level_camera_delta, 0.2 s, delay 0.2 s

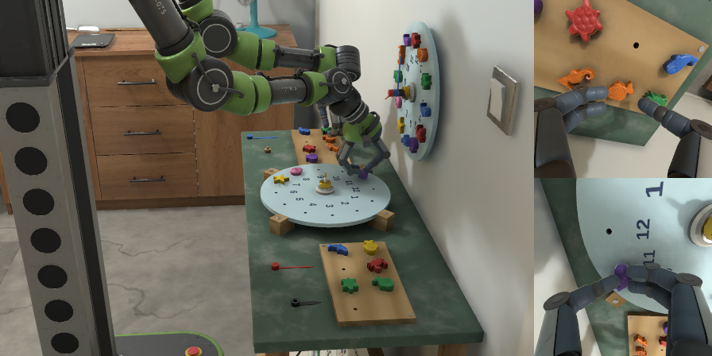R 223 675 1387, 7 100 0, -99 7 -10, 8, tips 0 -13 130, 12 13 131, -12 13 131. L 170 689 1680, -2 100 7, -32 -7 94, 37, tips 0 27 129, 12 -26 131, -12 -28 131. Base. Camera 728, 0 44 90, 100 1 0

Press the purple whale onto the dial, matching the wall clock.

R500503500500500500492t500508495i500492496m500493497 L500489497500533500501t500500500i500499500m500501500 B500500500
